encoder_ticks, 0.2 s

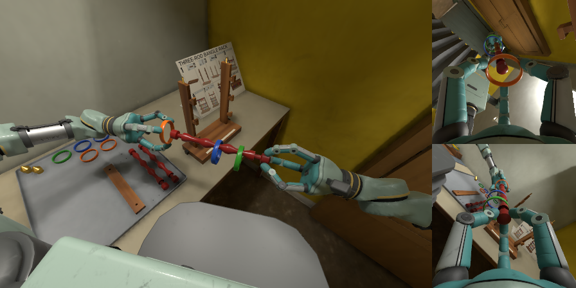R joints 70 68 -92 139 25 15 111, 343 -59 248, 16 99 4, 95 -16 26, 20, tips 0 -18 145, 15 9 146, -16 9 146. L joints 84 79 -104 107 -14 74 -54, 384 228 245, 0 -100 5, 98 1 18, 63, tips 0 39 146, 34 -20 146, -35 -19 146. Torso joints 299. Base. Head 12 48. Camera 101 17 552, 65 14 -75, 21 -98 0
2847,2826,1000,3631,2329,2222,3315,20,0,-18,145,15,9,146,-16,9,146,3004,2942,864,3271,1887,2887,1433,63,0,39,146,34,-20,146,-35,-19,146,299,0,0,2048,2185,2595

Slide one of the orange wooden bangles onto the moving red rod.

2844,2825,1003,3630,2330,2224,3312,5,-1,-2,137,-7,-2,132,3,-4,134,2987,2917,870,3353,1945,2758,1443,48,0,31,144,24,-13,144,-24,-13,144,299,0,0,2048,2183,2595
